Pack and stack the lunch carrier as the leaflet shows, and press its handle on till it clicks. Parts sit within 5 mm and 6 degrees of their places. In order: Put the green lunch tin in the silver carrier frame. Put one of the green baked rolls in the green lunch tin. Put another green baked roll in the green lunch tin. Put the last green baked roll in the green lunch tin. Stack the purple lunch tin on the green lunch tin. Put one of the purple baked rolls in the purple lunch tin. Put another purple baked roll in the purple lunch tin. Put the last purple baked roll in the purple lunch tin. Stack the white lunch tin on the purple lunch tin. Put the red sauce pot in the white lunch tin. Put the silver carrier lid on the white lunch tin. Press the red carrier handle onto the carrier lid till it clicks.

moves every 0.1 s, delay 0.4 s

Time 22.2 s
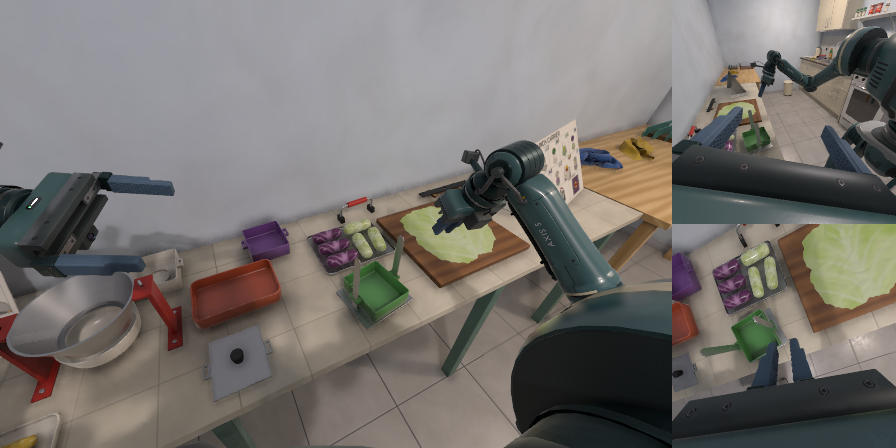C538 R558595368484591538596506527017e598590293 L445553318598516512509522403110e391581246 E475538

hold
hold
R500501500
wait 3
B501499502
B504494508
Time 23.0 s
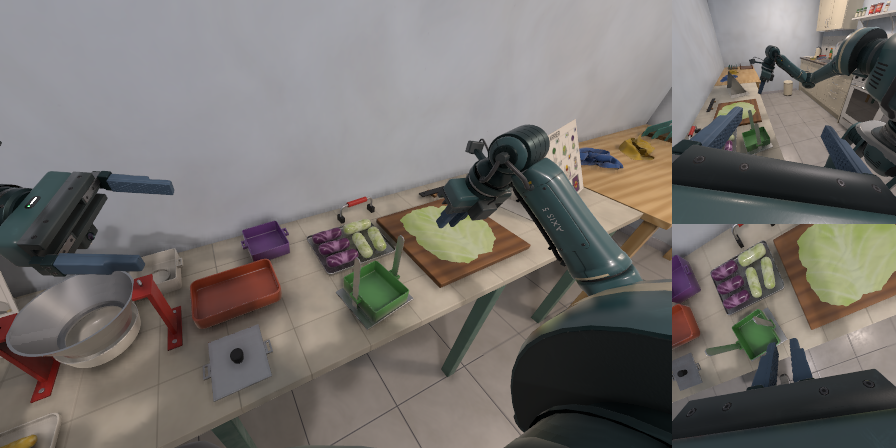C538 R559592368485592536597506525017e601584296 L445553318598516512509522403110e391581246 E475538

B509487517
R500501501499500500500 B513480526
B517475534
B521471540
B524468544
B525465547
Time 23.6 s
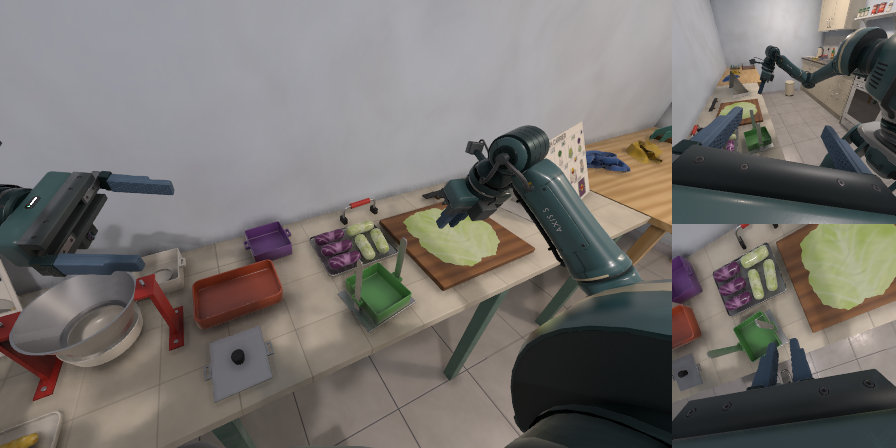C538 R559592368485592536597506525017e601584296 L445553318598516512509522403110e391581247 E475538

B525465548
R501500500 B525466547
B523468544
B520471539
B517476533
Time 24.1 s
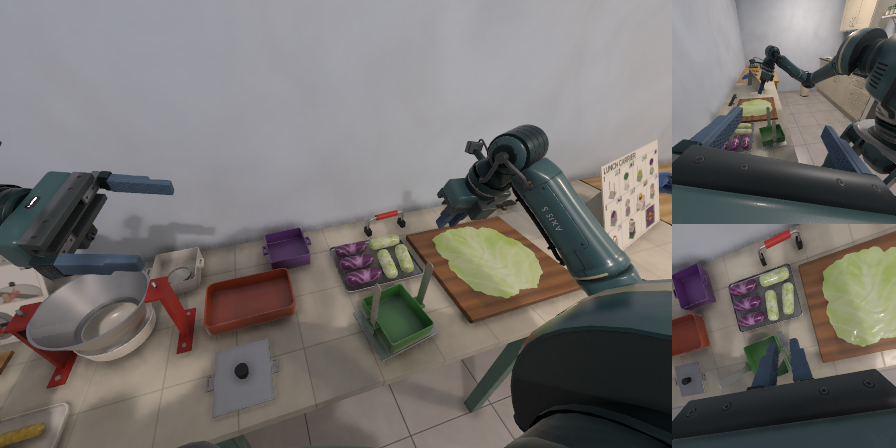C538 R559592368485592535597506525017e601584296 L445553318598516512509522403110e391581246 E475538

B513482525
B508488517
B504495508
hold
hold
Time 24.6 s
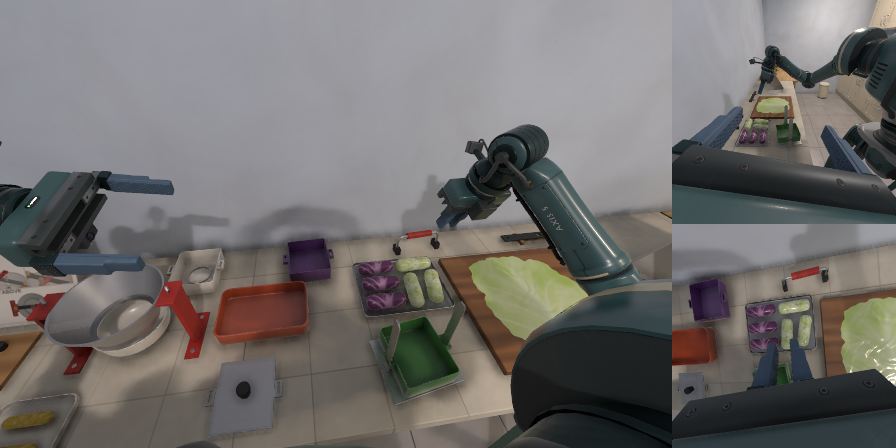C538 R559593368485592535597507525017e601584296 L444553318598516512509522403110e390581246 E475538

hold
hold
R504515500497503499529e508494496
R508531499493506498500e516487492
R513545499490508498500e514488492
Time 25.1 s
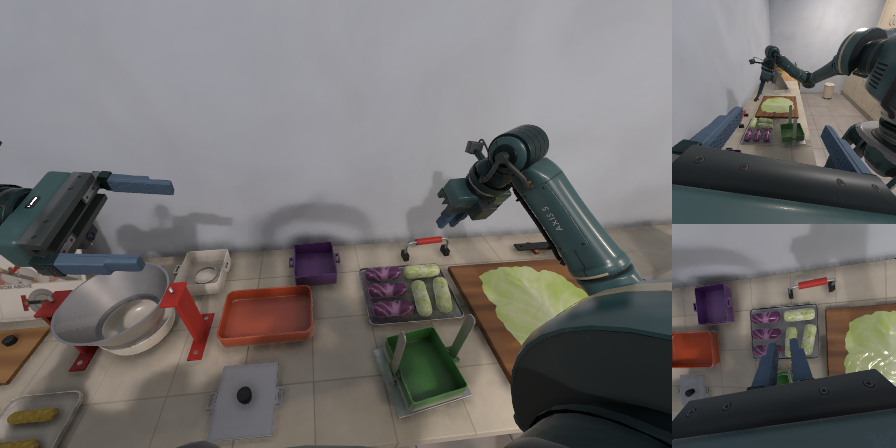C538 R559592368485592536597506525017e601584296 L445553318598516512509522403110e391581246 E475538

R516551499488510497500e504499495
R516555498487511497500
R516556498487511497500
R516556498487510497500
R515553499488510497500
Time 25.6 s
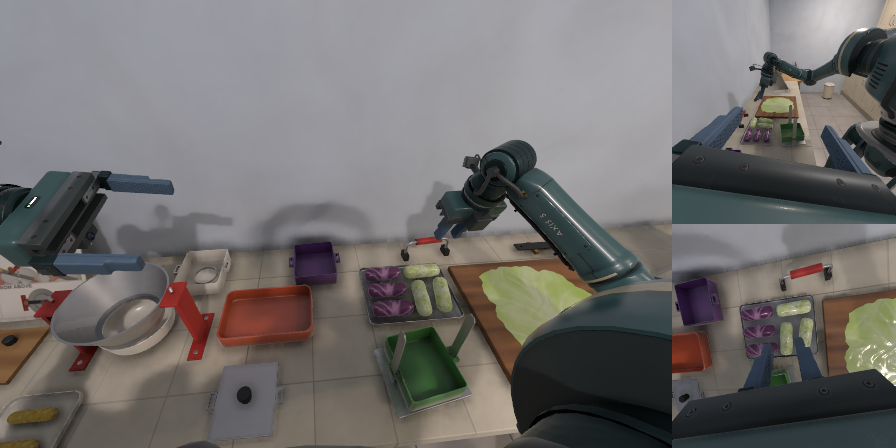C538 R562603368489595529598506518035e605580294 L445553318598516512509522403110e391581246 E475538

R512543499490508497500
R509531499493506497500e488510504
R505517499
R501506500499501500500
hold
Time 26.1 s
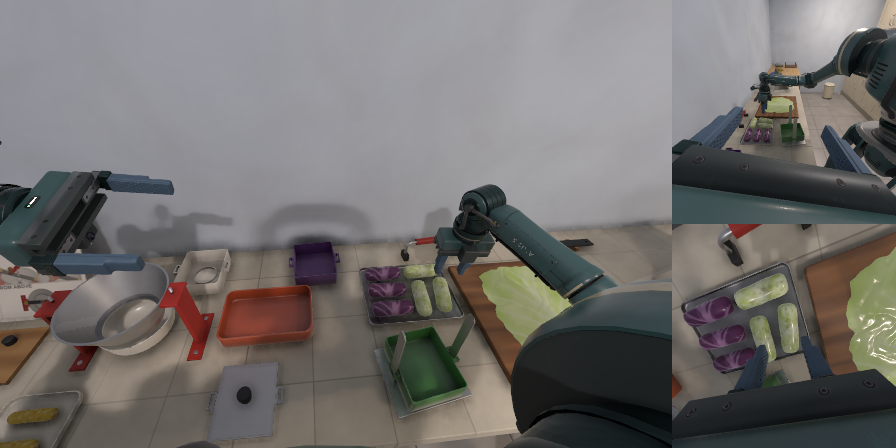C538 R571635366498600505600502496046e600586295 L445553318598516512509522403110e391581246 E475538

R500499500
R500501500500501500500
R497507500500503500500
R494515499500504500500
R495521499500503500500
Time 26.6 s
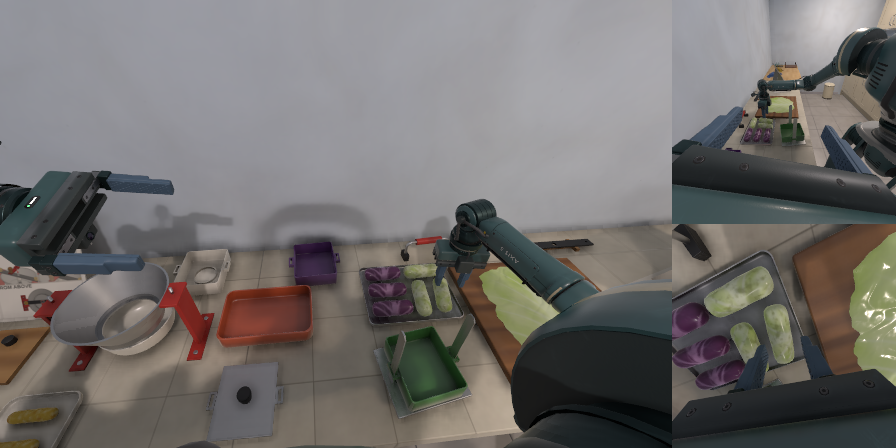C538 R573641366500600500600500492046e598588296 L445552318598516512509522403110e391581246 E475538

R498523499
R500520500
R500517500
R499510500
hold
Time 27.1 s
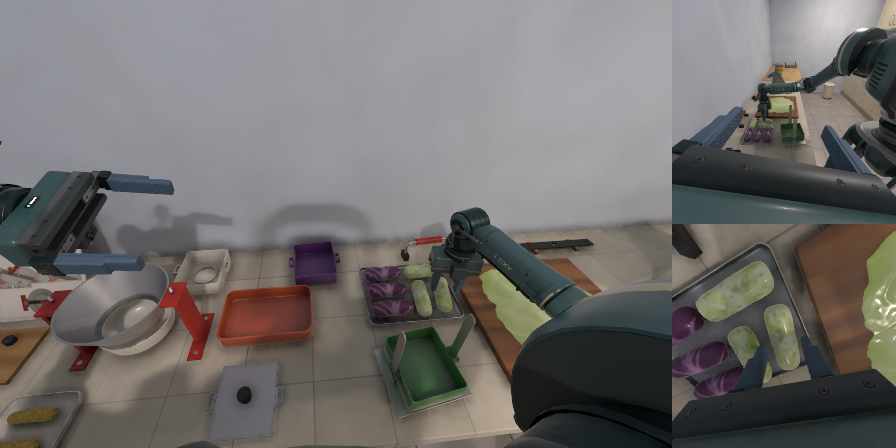C538 R571647366500600500599500488046e596590295 L445553318598516512509522403110e391581246 E475538

hold
R501499500500501500497
R501500500500501500496
hold
R500500500500500500497
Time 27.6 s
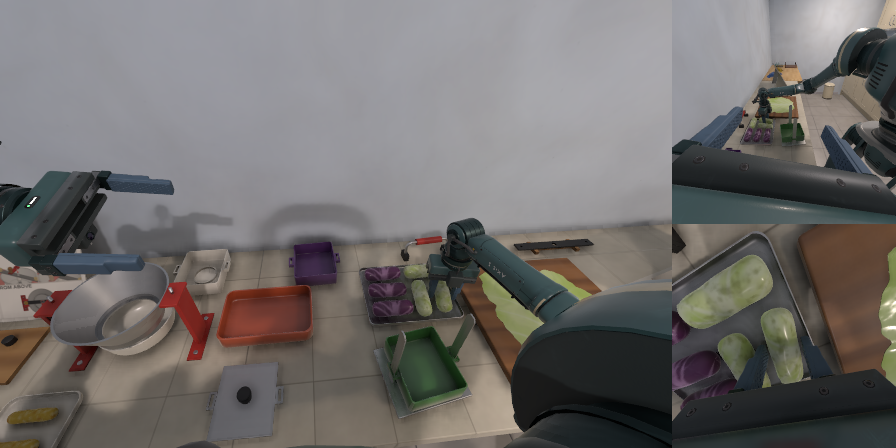C538 R571653366500600500599500488046e594592295 L445553318598516512509522403110e391581246 E475538

hold
R500500500500500500497
hold
hold
hold
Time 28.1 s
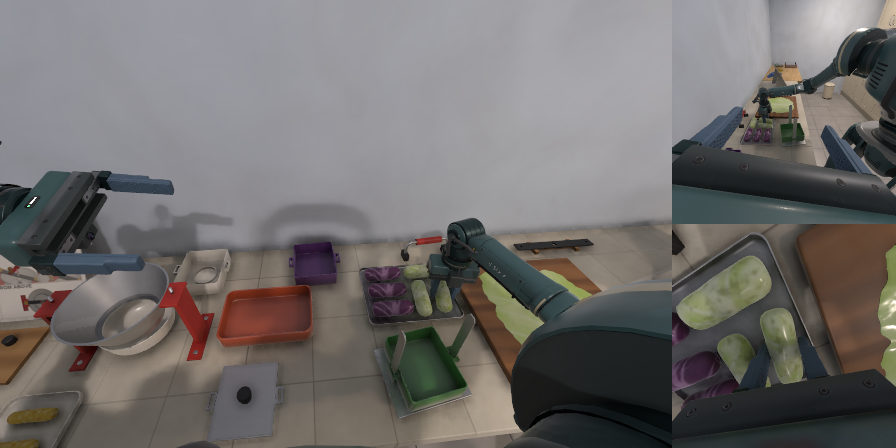C538 R571653366500600500599500487039e594592295 L445553318598516512509522403110e391581246 E475538

hold
R500500500500500500497
R500500500500500500496
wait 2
R500486500
R500472499500499500500
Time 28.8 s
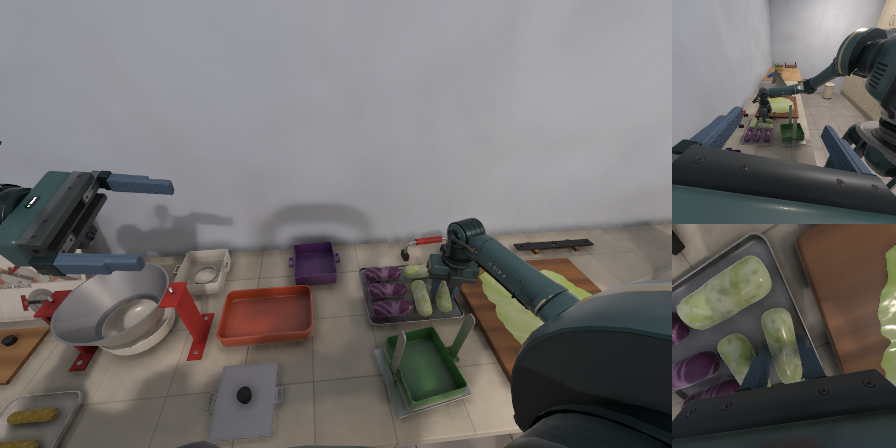C538 R571653366500600500599500487034e594592295 L445552318598516512509522403110e391581246 E475538

R498460498501496500500e510490501
R496457494500493499500e510489500
R493460490500488499500
R491466487500483499500
R490471486500481500500
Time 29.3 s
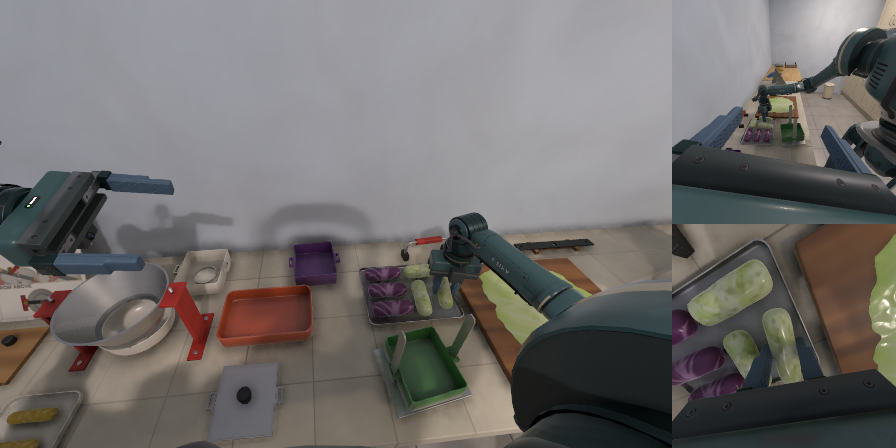C538 R571648366500600500599500488033e596590295 L445553318598516512509522403110e391581246 E475538

R490472486501480500500e514483499
R490473486501480499500e516477501
R490473485500481499500e517471503
R490473486500481500500e516470503
R491473486500481500500e513474502
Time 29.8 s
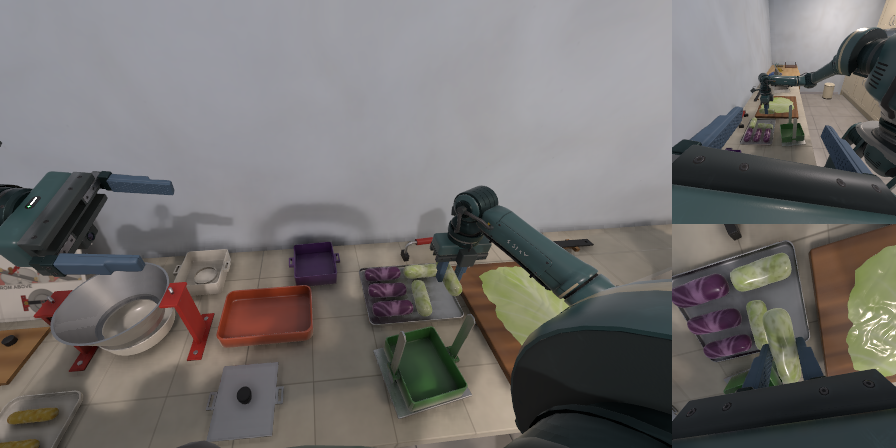C538 R567627360501600501599499514033e604582295 L445553318598516512509522403110e391581246 E475538

R491473486500481500500e511473503
R490473486500481499500e510473503
R490476486501481499500e507479502
R490479485501481500500e505484500
R490483485500481500500e505483500
